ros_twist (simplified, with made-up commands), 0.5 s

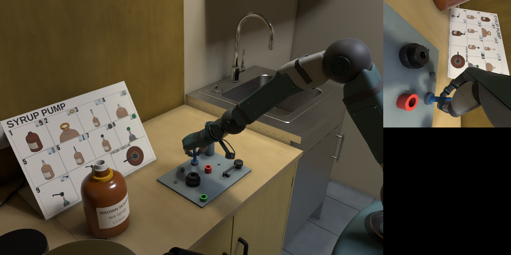R 677 51 856, 40 -42 -82, 72 69 0, 0, tips 16 35 124, 20 56 126, 6 44 71. Camera -4 781 1500, 61 -64 -48, -72 -69 0

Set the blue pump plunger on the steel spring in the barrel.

twist: {linear: {x: -0.002, y: 0.059, z: 0.102}, angular: {x: 0.00, y: 0.00, z: 0.08}}
gripper: {position: 0.000}
thumb: {thumb_x: 0.001, thumb_y: 0.002, thumb_z: -0.001}
index: {index_x: 0.000, index_y: -0.004, index_z: -0.002}
middle: {middle_x: 0.000, middle_y: 0.000, middle_z: -0.008}
